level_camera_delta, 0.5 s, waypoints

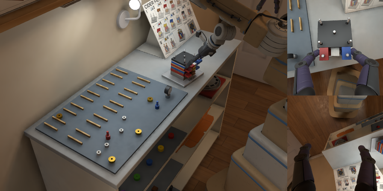R 574 604 1384, 0 100 0, -86 0 -52, 126, tips 0 -74 146, 0 74 147. L 231 768 1222, -40 84 38, 69 0 73, 80, tips 0 49 146, 0 -48 147. Base. Camera 871, 0 62 78, 100 0 0

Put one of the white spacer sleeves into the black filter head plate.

R500500500500500500500 L500500500499500498514t500507500i500493500 B500499500
